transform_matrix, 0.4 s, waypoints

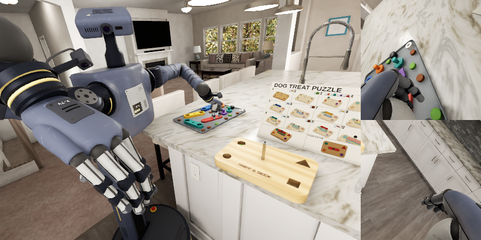R 366 -439 1233, 0 0 -100, 100 0 0, 96, tips 15 -12 123, 21 106 124, 4 106 125, -13 107 122, -28 104 102. L 376 414 979, 0 0 -100, -47 -88 0, 17, tips 15 -25 125, 15 -69 126, 6 -43 74, -10 -40 66, -21 -39 60. Base. Camera 540 -584 1409, -35 85 -40, 94 34 -9
right matrix: -0.001 1.000 0.000 0.366 1.000 0.001 0.001 -0.439 0.001 0.000 -1.000 1.233; gripper: 0.096; thumb: 0.015 -0.012 0.123; index: 0.021 0.106 0.124; middle: 0.004 0.106 0.125; ring: -0.013 0.107 0.122; little: -0.028 0.104 0.102
left matrix: 0.883 -0.470 -0.001 0.376 -0.470 -0.883 -0.002 0.414 0.000 0.002 -1.000 0.979; gripper: 0.017; thumb: 0.015 -0.025 0.125; index: 0.015 -0.069 0.126; middle: 0.006 -0.043 0.074; ring: -0.010 -0.040 0.066; little: -0.021 -0.039 0.060
base: 0.000 0.000 0.000

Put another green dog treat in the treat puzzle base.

right matrix: 0.000 1.000 0.000 0.366 1.000 0.000 0.001 -0.439 0.001 0.000 -1.000 1.233
left matrix: 0.883 -0.469 -0.002 0.377 -0.469 -0.883 0.000 0.415 -0.001 0.001 -1.000 0.943; ring: -0.010 -0.040 0.065; little: -0.021 -0.039 0.059
base: 0.000 0.000 0.001
